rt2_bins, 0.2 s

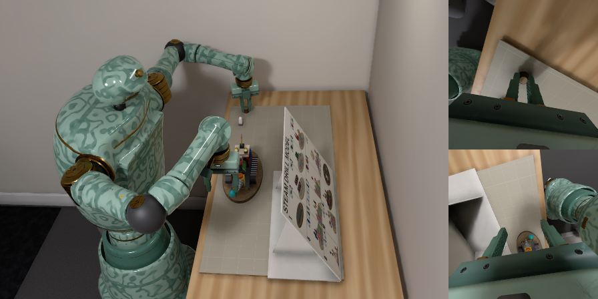R 454 -98 209, 0 0 -100, -98 -18 0, 70. L 336 543 27, -1 0 -100, 91 42 -1, 16. Base. Camera 835 -980 1152, -29 71 -64, 95 30 -10

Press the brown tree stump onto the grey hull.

0 128 128 128 128 128 128 93 128 128 129 128 128 128 255 128 128 128
